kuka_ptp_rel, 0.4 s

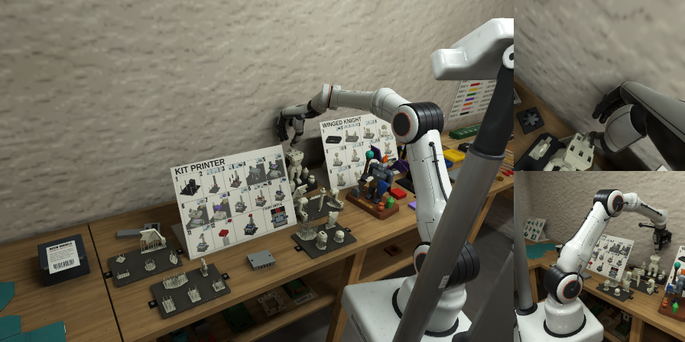R joints -8 30 75 11 36 -42, 824 171 205, 16 1 -99, 88 45 15, 29, tips 22 41 177, 34 91 178, 9 91 178, -14 57 94, -30 55 84. Torso joints 441. Base. Camera -479 646 853, 83 -22 -51, -22 -97 6

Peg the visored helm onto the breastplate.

PTP_REL {A1 -0.28, A2 -1.18, A3 0.72, A4 -1.94, A5 0.14, A6 2.55}
GRIP(35.9)
SET_thumb({thumb_x -0.8, thumb_y -4.9, thumb_z -1.1})
SET_index({index_x 0.0, index_y 6.4, index_z 0.0})
SET_middle({middle_x 0.0, middle_y 4.9, middle_z 0.0})
